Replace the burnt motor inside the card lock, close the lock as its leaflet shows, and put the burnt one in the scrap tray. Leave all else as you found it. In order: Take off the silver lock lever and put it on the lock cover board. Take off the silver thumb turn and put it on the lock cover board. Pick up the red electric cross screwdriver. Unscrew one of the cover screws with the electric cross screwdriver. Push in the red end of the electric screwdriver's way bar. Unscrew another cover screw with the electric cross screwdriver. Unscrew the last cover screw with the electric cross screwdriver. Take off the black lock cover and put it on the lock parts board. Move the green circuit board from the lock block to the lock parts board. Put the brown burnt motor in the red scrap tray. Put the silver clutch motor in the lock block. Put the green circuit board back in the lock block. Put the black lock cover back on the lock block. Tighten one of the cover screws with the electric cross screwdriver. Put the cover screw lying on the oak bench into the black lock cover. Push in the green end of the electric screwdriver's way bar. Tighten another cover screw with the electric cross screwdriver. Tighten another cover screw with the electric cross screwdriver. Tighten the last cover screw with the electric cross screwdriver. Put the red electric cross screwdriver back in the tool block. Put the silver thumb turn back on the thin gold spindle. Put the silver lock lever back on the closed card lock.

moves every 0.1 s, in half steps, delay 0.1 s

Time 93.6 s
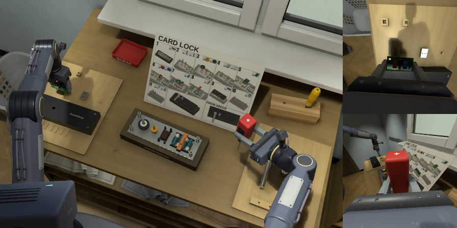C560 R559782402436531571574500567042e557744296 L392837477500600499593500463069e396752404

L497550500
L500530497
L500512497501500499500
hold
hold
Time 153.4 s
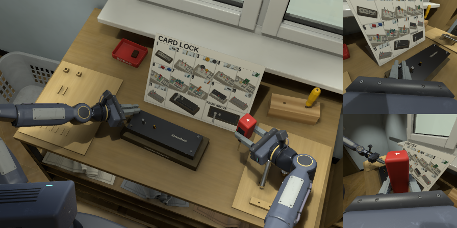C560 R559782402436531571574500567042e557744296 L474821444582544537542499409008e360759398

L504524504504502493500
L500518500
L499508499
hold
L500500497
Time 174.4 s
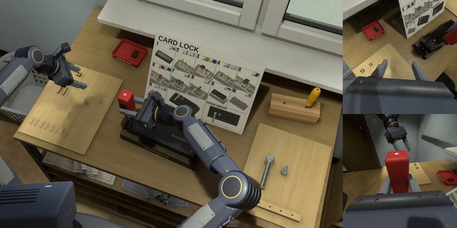C560 R463794431413530540541499591042e549755342 L423797460552582523541500409068e366732374

hold
R500516500
hold
hold
hold
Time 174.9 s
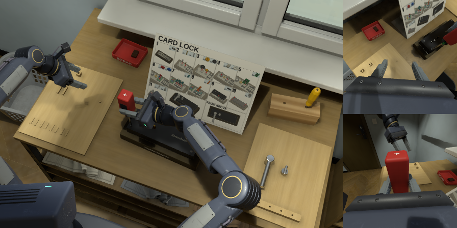C560 R463794431413530539541499591042e549755342 L423797460552582523541500409068e366732374

hold
R499514499
hold
hold
R501514499500504500500
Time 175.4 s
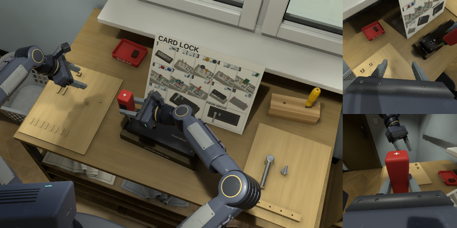C560 R462795431413530538539499592042e549755342 L423797460552582523541500409068e366732374

hold
hold
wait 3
R501512501
R500506500499502499500
R500500500499500499500
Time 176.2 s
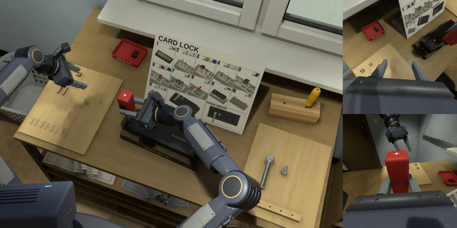C560 R463795431413530538540499592042e549755342 L423797460552582523541500409068e366732374

R501498499499496499500
R500496497500492500500
R501494496500490500500
R501490496500492500500
R507480493500494500500
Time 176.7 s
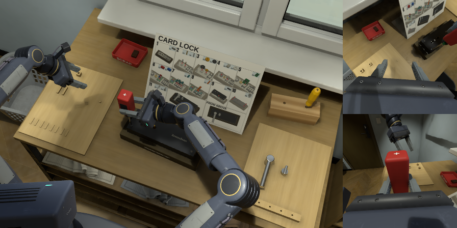C560 R462794431411530534535499594042e548756343 L423797460552582523541500409068e366732374

R518470487
R546474476501502501500
R575490461501504501500
R593498454501504501500
R594498452500504500500
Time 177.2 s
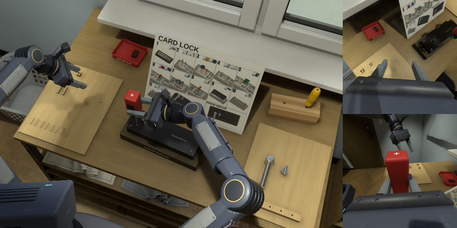C560 R471790427411530533535499594042e551753336 L423797460552582523541500409068e366731374

R594498452500504500500
R593496454500504500500
R591498452
R594498452501504501500
R594498452500504503500
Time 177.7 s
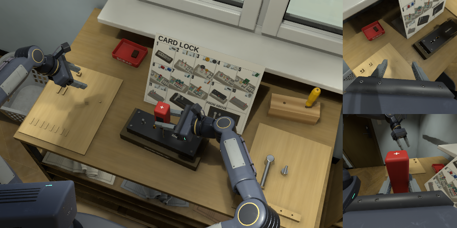C560 R496790416412531536538499593042e558751319 L423797460552582523541500409068e366732374

R590498454501504501500
R577504461500502500500
R562508468500502500500
R534506483
hold
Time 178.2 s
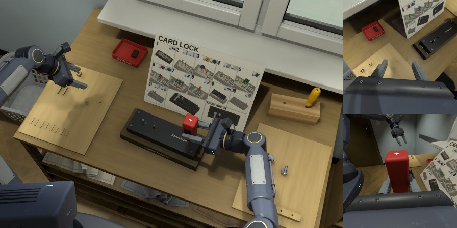C560 R517791406413530539541499591042e561751308 L423797460552582523541500409068e366732374

hold
hold
hold
hold
R499502499
R499506499500502500500
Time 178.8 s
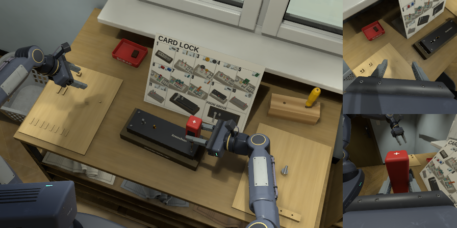C560 R519792405413530539541499591042e561751307 L423797460552582523541500409068e366732374

R499508499
R500506497
R500506497
R499506499
hold
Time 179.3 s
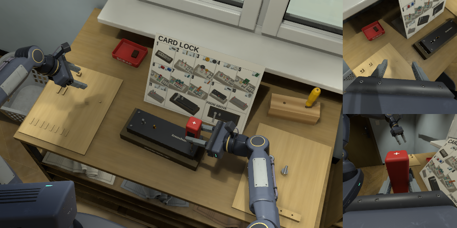C560 R518793405413529540542499591042e562752307 L423797460552582523541500409068e366732374

hold
R500510497
R500514497
hold
hold
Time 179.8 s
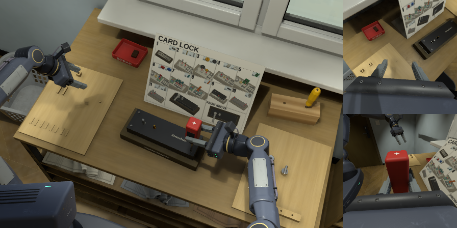C560 R518794405413529540542499591042e562752307 L423797460552582523541500409068e366732374

R500516500
hold
hold
hold
R499516499
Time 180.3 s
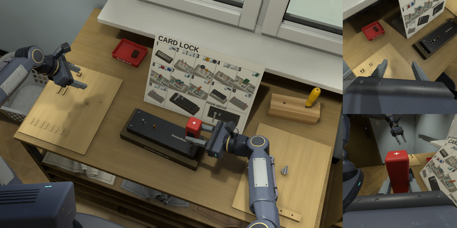C560 R519794405413529540542499591042e562752308 L423797460552582523541500409068e366732375

hold
hold
hold
R500516497
hold
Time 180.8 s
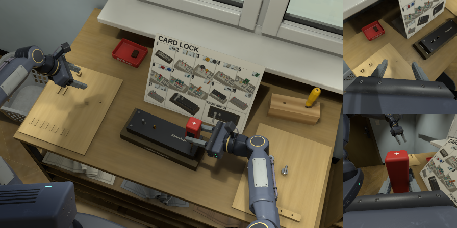C560 R518794405413529540542499591042e562752308 L423797460552582523541500409068e366732375

hold
R499514499
hold
hold
R500516497
